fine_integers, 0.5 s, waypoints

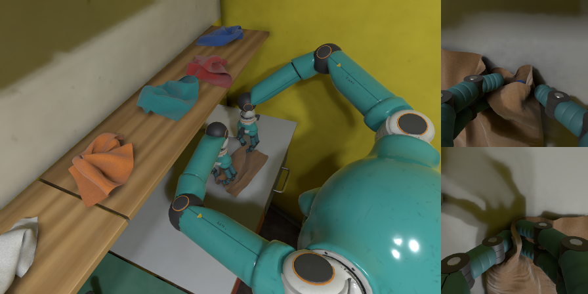R 536 -215 841, -1 1 -100, -99 -11 1, 0, tips 0 -8 146, 12 9 147, -12 9 148. L 509 -18 849, 0 0 -100, 99 12 0, 35, tips 0 29 145, 12 -19 145, -12 -28 147. Base. Camera 50 418 1659, 50 -49 -71, -75 -66 -7
53613,-21465,84062,-23379,20979,227,0,0,-798,14633,1152,899,14732,-1151,901,14773,50897,-1828,84869,-20873,-23471,41,3548,0,2932,14546,1152,-1860,14489,-1151,-2792,14650,0,0,0

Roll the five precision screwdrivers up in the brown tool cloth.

53637,-21488,84014,-23267,20922,135,0,0,292,14183,1152,120,14367,-1151,-42,14397,50918,-1720,85846,-20924,-23591,-150,5602,0,3851,14545,1152,-3629,14660,-1151,-3688,14685,8,3,1
